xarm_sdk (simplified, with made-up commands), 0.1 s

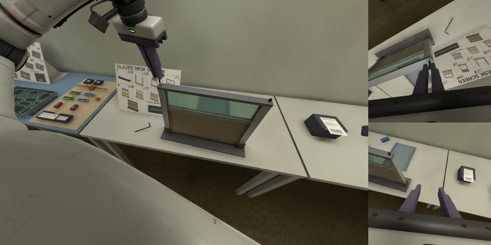R 490 -287 360, 61 25 -75, 38 -93 0, 49. L 460 314 358, 25 -2 -97, 3 100 -1, 9. Base. Head 28 50. Camera 138 36 584, 57 30 -77, 47 -88 0
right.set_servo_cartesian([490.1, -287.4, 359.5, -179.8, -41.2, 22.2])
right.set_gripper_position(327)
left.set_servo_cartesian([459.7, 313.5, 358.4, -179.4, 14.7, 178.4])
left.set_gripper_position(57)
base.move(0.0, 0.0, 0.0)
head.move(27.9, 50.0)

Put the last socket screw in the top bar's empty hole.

left.set_servo_cartesian([460.2, 312.6, 356.4, -179.4, 14.7, 178.4])
left.set_gripper_position(2)
base.move(0.2, 0.0, 0.0)
